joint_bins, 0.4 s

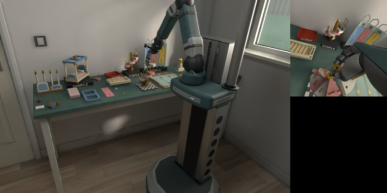R joints 100 20 122 0 25, -1 -525 1010, 24 -12 -96, -50 -87 -2, 16, tips 16 31 124, 22 61 125, 4 63 125. Torso joints 672. Base. Camera 907 719 1479, -52 -73 -45, -82 57 3

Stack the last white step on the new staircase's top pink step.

128 135 129 120 128 4 128 128 128 128 128 128 128 128 128 128 128 128 128
